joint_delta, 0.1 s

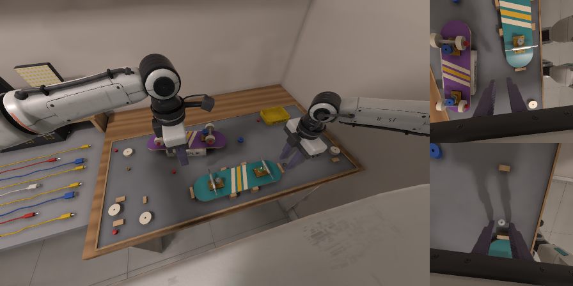R joints 77 78 -98 115 -101 73 -50, 365 -371 839, 0 0 -100, -100 0 0, 34. L joints 86 13 -86 95 86 -93 -9, 420 1 946, 0 0 -100, -100 0 0, 26. Torso joints 386. Base. Camera 142 -21 1348, 59 -17 -79, -28 -96 0

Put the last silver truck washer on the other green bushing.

R481491492490485477504500 L500500500501500500501500 B500500500
